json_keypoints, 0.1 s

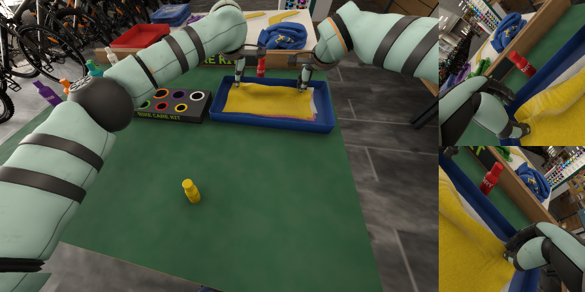R 757 -101 34, -7 1 -100, 100 0 -7, 0, tips 15 42 101, 20 54 105, 3 51 104. L 777 92 51, 0 0 -100, -100 1 0, 44, tips 12 -11 104, 18 -67 105, 4 -67 105. Base. Camera 274 21 358, 58 20 -79, 21 -97 -9
{"right": {"points": [765.3, -102.1, 153.5, 746.9, -101.4, 34.5, 766.9, -101.5, 33.1], "thumb": [14.9, 42.0, 100.8], "index": [19.6, 54.3, 105.1], "middle": [2.9, 50.9, 104.4]}, "left": {"points": [776.7, 91.7, 171.3, 744.9, 92.1, 51.4, 808.5, 91.6, 51.3], "thumb": [12.1, -11.2, 104.4], "index": [17.9, -67.5, 105.3], "middle": [3.7, -67.3, 105.4]}, "base": [0.0, 0.0, 0.000]}

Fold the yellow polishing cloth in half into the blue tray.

{"right": {"points": [765.4, -102.2, 153.4, 746.9, -101.5, 34.4, 766.9, -101.6, 33.0], "thumb": [16.8, 61.2, 89.5], "index": [17.0, 36.0, 97.7], "middle": [3.4, 42.1, 100.2]}, "left": {"points": [776.4, 92.0, 160.5, 744.6, 92.5, 40.5, 808.3, 92.0, 40.5], "thumb": [12.2, -11.0, 104.4], "index": [17.9, -67.2, 105.4], "middle": [3.7, -67.4, 105.4]}, "base": [0.0, -0.1, 0.000]}
